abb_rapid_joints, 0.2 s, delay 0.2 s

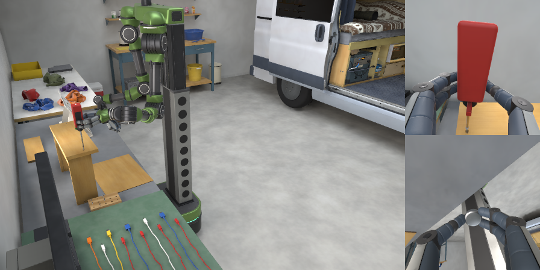R joints 25 -16 96 40 -100 117, 250 -220 72, -51 25 -82, -60 -79 13, 20, tips 0 -19 144, 12 18 145, -12 18 145. L joints 48 5 109 86 -90 27, 569 451 447, 100 0 -9, 0 -100 0, 35, tips 0 25 144, 12 -27 146, -12 -27 146. Torso joints 750. Base. Camera 731 1966 1045, -43 -79 -43, -88 48 -1
T_ROB_R: MoveAbsJ [25.1,-15.8,95.9,40.0,-100.0,117.0], vmax, fine, tool0;
T_ROB_R: g_MoveTo 20.2;
T_ROB_R: Set_thumb [0.0,-19.4,144.5];
T_ROB_R: Set_index [11.5,18.1,145.3];
T_ROB_R: Set_middle [-11.5,17.7,145.3];
T_ROB_L: MoveAbsJ [48.5,5.2,108.8,85.8,-90.1,27.3], vmax, fine, tool0;
T_ROB_L: g_MoveTo 34.7;
T_ROB_L: Set_thumb [0.0,24.8,144.0];
T_ROB_L: Set_index [11.5,-26.9,146.0];
T_ROB_L: Set_middle [-11.5,-27.0,146.1];
Set_torso [750.1];
Set_base [0.0,0.0,0.0];

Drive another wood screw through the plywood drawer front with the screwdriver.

T_ROB_R: MoveAbsJ [24.8,-15.7,95.8,40.1,-99.9,117.3], vmax, fine, tool0;
T_ROB_R: g_MoveTo 5.5;
T_ROB_R: Set_thumb [0.0,21.4,118.7];
T_ROB_R: Set_index [11.5,-15.1,128.2];
T_ROB_R: Set_middle [-11.5,-16.0,126.7];
T_ROB_L: MoveAbsJ [48.3,4.9,106.7,85.5,-89.9,25.2], vmax, fine, tool0;
T_ROB_L: g_MoveTo 19.8;
T_ROB_L: Set_thumb [0.0,-16.2,121.0];
T_ROB_L: Set_index [11.5,10.9,128.1];
T_ROB_L: Set_middle [-11.5,10.8,128.2];
Set_base [0.0,-0.1,0.0];
